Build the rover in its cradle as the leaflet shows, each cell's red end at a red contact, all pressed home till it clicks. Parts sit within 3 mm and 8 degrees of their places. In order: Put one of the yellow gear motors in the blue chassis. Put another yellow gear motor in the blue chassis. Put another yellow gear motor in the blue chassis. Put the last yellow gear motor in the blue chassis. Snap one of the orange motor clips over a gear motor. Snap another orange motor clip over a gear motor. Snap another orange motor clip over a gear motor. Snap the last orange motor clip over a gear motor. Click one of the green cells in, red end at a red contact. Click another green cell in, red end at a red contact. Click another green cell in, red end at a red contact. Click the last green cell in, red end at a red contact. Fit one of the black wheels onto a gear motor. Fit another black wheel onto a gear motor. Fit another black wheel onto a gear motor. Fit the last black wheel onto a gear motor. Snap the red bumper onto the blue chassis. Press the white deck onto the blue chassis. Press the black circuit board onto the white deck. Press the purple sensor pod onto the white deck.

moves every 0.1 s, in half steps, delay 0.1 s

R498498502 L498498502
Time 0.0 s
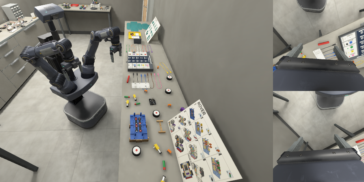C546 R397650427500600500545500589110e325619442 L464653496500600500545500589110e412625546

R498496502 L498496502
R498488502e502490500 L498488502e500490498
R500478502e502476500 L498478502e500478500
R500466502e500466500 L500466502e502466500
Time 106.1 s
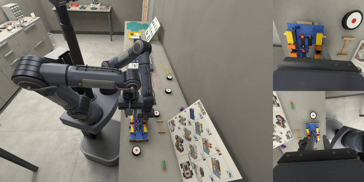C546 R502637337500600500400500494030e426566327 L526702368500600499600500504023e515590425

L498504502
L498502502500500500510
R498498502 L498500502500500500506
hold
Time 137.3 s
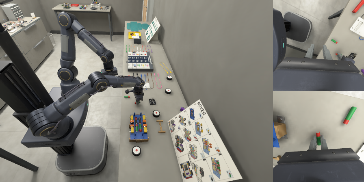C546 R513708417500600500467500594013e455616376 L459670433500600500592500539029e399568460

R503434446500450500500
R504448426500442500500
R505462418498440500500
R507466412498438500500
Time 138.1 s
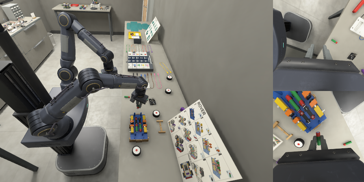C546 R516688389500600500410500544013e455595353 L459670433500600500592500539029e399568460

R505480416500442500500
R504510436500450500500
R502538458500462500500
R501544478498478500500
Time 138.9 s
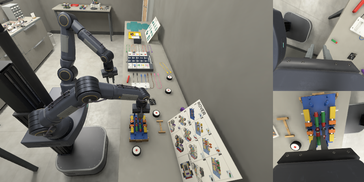C546 R517692370500600500400500494013e457594339 L459670433500600500592500539029e399568460

hold
R498502500498498500500
R500508498494498500500
R500518498486500497500
R500526498484500497500
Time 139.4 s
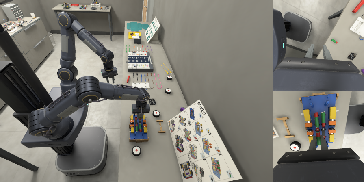C546 R518693370500600498400500494013e458595340 L459670433500600500592500539029e399568460

R500526498488500499500
R500524496
R498518498
R498516500
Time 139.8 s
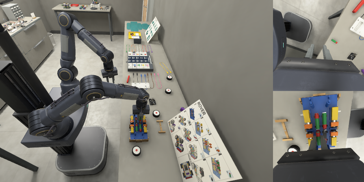C546 R518699370501599489400500494013e459598345 L459670433500600500592500539029e399568460

R498508502
R498502504
R498504504
R498510502504500500500
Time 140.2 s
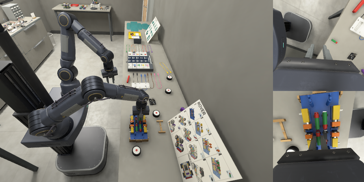C546 R518701370501599489400500494013e460599345 L459670433500600500592500538029e399568460

R498516498512500501500
R498522500516500501500
R498532498514500501500
R498536498508500500500
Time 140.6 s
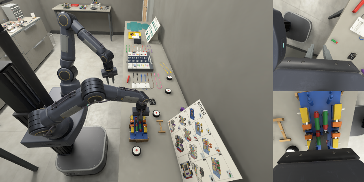C546 R518703370501600496400500494013e461600342 L459670433500600500592500538029e399568460

R498532498
L502500500
R496528498
hold
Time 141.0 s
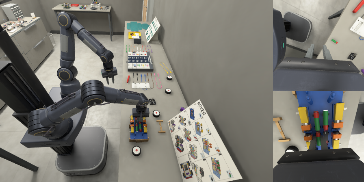C546 R518704370501600499400501494013e462601340 L459670433500600500592500539029e399568460

R496526498
R496516498e502506508
R496508498
R498502498
R498500498500500500510
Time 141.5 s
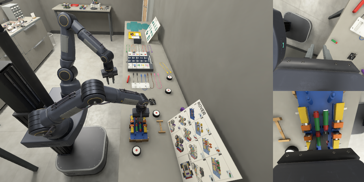C546 R518705370501600500400501494013e461600341 L459670433500600500592500539029e399569460

R498498498500500500504
R498496498
R498480500502500500500
R498466500
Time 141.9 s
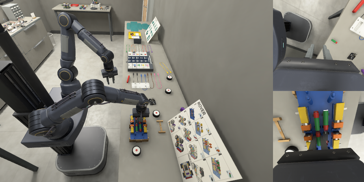C546 R518705370500600499400500494018e461600341 L459670433500600500592500539029e399569460

R500472500
hold
R498498502
R498498500500500500483
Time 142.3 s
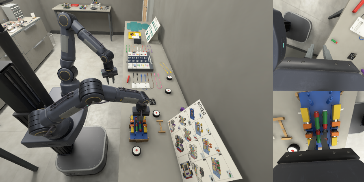C546 R518700370500600500400500494017e460598340 L459670433500600500592500539029e399569460

hold
hold
hold
R498502500
R498514500
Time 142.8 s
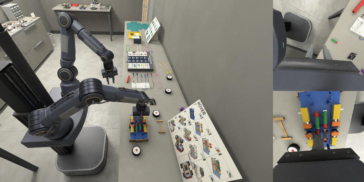C546 R518700370500600500400500494000e460598340 L459670433500600500592500539029e399569460

R498526500
R498530498
R498540498
R498542498
